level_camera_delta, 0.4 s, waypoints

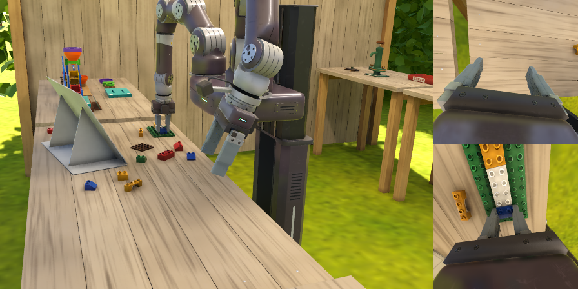R -220 511 1898, -3 100 8, 95 0 32, 30. L 2 299 884, -39 92 1, -22 -10 97, 94. Base. Camera 543, 1 29 96, 100 -3 0

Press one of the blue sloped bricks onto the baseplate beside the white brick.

R501504501500500500490 L500500500 B500500500
